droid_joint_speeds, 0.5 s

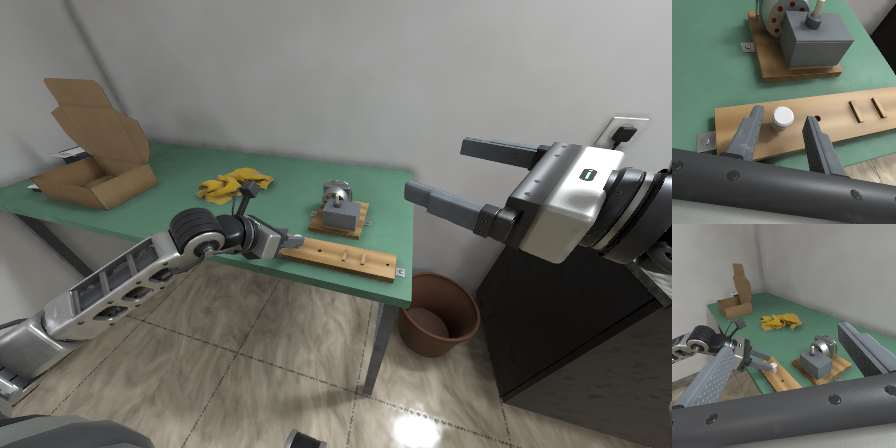R joints 36 25 -17 141 -121 65 1, 387 -24 301, 51 86 -7, 85 -50 15, 110. L joints 3 52 -8 131 -139 60 20, 460 241 64, 75 -28 -60, -35 -94 0, 43. Torso joints 306. Camera 122 26 411, 74 23 -62, 30 -95 0

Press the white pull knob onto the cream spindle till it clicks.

[0.00, 0.00, 0.00, 0.00, 0.00, 0.00, 0.00, 0.00, 0.10, -0.11, -0.14, -0.14, -0.08, -0.04, -0.05, 0.61, 0.000]
